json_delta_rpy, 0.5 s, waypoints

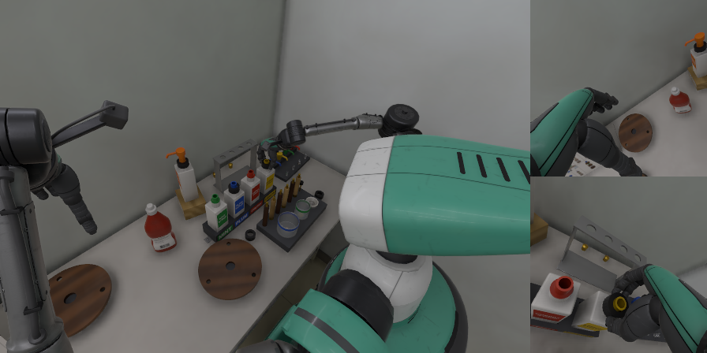R 540 -217 188, 1 1 -100, 98 -21 0, 32, tips 15 24 124, 24 71 125, 6 71 125, -10 41 57, -21 40 52. L 481 352 472, 0 -1 -100, -100 0 0, 96, tips 15 12 123, 21 -106 124, 4 -106 125, -13 -107 122, -28 -104 102. Base. Camera 97 348 800, 45 -57 -69, -74 -67 7

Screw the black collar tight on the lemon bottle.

{"right": {"position": {"x": 0.8, "y": 1.6, "z": -0.6}, "rotation": {"roll": -0.4, "pitch": 0.1, "yaw": -59.4}, "grip": 0.18, "thumb": {"thumb_x": 2.0, "thumb_y": 15.0, "thumb_z": -3.9}, "index": {"index_x": -1.0, "index_y": -7.6, "index_z": -1.4}, "middle": {"middle_x": -0.2, "middle_y": -7.9, "middle_z": -2.3}, "ring": {"ring_x": -0.9, "ring_y": 1.6, "ring_z": -1.5}, "little": {"little_x": -0.3, "little_y": 1.8, "little_z": -1.7}}, "left": {"position": {"x": 0.2, "y": 0.1, "z": 0.0}}, "base": {"forward": 0.0, "left": 0.1, "turn_left": 0.0}}
